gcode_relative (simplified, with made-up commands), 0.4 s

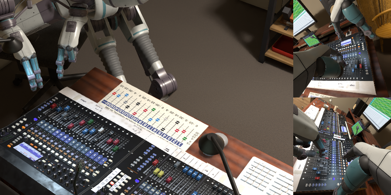R 360 -564 275, 0 0 -100, 100 0 0, 119, tips 21 -14 152, 30 130 154, 6 130 155. L 348 -407 246, 1 -1 -100, -77 64 -1, 0, tips 44 -96 117, 40 -136 150, 7 -50 80. Camera 1659 -816 1378, -63 34 -70, 49 87 -2

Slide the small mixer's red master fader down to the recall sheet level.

T1 G91 G1 X0.0 Y-0.1 Z0.0
T2 G91 G1 X1.4 Y5.6 Z5.1
